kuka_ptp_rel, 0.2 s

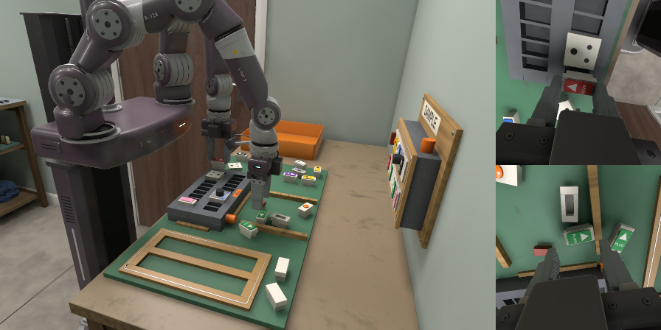R joints -18 36 23 93 0 28 17, 444 -63 82, -1 0 -100, 1 -100 0, 55. L joints -24 8 37 131 -1 5 -65, 258 102 103, 0 0 -100, -100 0 0, 44. Torso joints 726. Base. Camera 630 -747 481, -28 87 -40, 95 32 3

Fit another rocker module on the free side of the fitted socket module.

R: PTP_REL {A1 0.18, A2 0.59, A3 0.00, A4 -0.49, A5 0.02, A6 -0.04, A7 -0.70}
L: PTP_REL {A1 0.37, A2 1.04, A3 0.44, A4 -0.78, A5 0.31, A6 -0.65, A7 -1.20}
L: GRIP(33.8)
